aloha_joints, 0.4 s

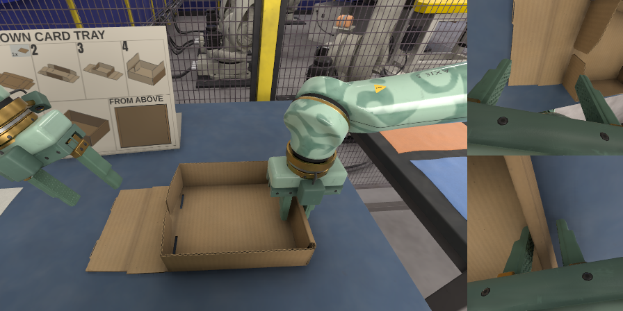R joints 134 32 -115 112 -101 86 49, 514 -131 26, 0 -1 -100, -1 -100 1, 29. L joints 88 54 -46 112 -119 120 15, 517 209 106, 0 -43 -90, -1 -90 43, 81. Torso joints 124. Base. Head -3 40. Camera 259 -4 382, 77 -4 -64, -5 -100 0
[1.540, 0.947, -0.810, 1.963, -2.074, 2.094, 0.269, 0.74, 2.333, 0.562, -2.006, 1.957, -1.771, 1.502, 0.854, 0.26, 0.124, 0.000, 0.000, 0.000, -0.052, 0.697]

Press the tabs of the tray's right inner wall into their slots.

[1.523, 0.938, -0.788, 1.963, -2.094, 2.113, 0.260, 0.74, 2.443, 0.570, -1.981, 1.936, -1.674, 1.573, 0.773, 0.26, 0.125, 0.000, 0.000, 0.000, -0.052, 0.696]
